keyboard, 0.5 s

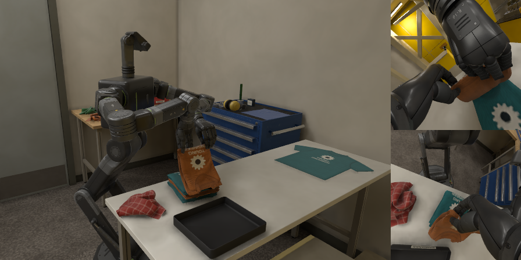R -46 462 1211, 13 93 -36, -30 38 88, 2, tips 19 42 123, 21 61 126, 4 58 125, -13 54 122, -27 55 109. L 55 462 1273, 18 93 -33, -45 38 81, 2, tips 15 -42 122, 17 -60 126, 4 -59 125, -13 -53 122, -27 -54 109. Base. Camera 1482, 0 29 96, 100 -2 0

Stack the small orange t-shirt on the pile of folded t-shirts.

R> a12 f18 w22 k1 l1 x2 L> a13 f18 w21 k1 l1 x2
